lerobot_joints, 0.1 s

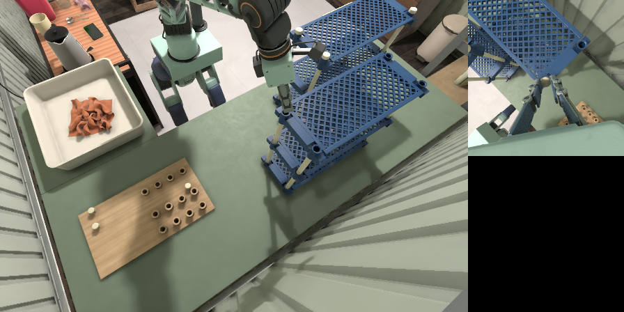R joints 25 38 51 47 -15 90 -46, 637 51 1233, 18 29 -94, 86 -52 0, 22. Torso joints 337. Base. Camera 887 -284 1738, -34 23 -91, 53 84 1
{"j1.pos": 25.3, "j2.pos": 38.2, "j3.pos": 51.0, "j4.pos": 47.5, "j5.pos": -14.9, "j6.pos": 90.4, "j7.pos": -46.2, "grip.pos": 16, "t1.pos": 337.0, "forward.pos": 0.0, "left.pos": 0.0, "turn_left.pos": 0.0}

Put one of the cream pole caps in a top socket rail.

{"j1.pos": 25.2, "j2.pos": 38.3, "j3.pos": 51.1, "j4.pos": 48.1, "j5.pos": -14.7, "j6.pos": 89.5, "j7.pos": -46.0, "grip.pos": 0, "t1.pos": 337.0, "forward.pos": 0.0, "left.pos": 0.1, "turn_left.pos": 0.0}
